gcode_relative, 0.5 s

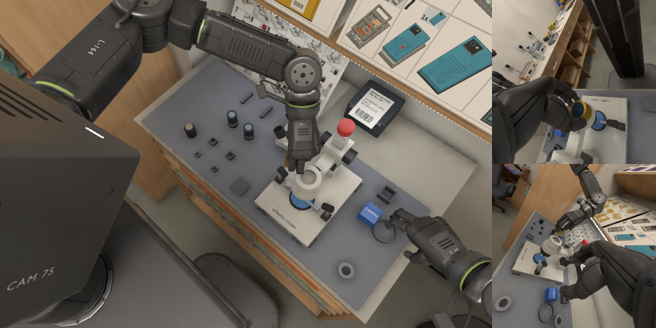R 407 -233 269, 9 24 -97, 36 90 26, 45, tips 12 11 104, 20 68 105, 5 68 105, -8 34 55, -18 33 50. L 426 23 216, 3 1 -100, 71 71 3, 29, tips 13 -17 104, 20 -59 105, 5 -58 105, -8 -35 47, -18 -35 43. Base. Camera 144 -141 883, 28 32 -91, 68 -73 -5

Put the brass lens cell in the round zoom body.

T1 G91 G1 X0.1 Y-0.4 Z-0.1 A0.0 B0.0 C0.0 S44.6
T2 G91 G1 X0.6 Y-31.8 Z-10.8 A0.4 B-0.5 C0.0 S13.9
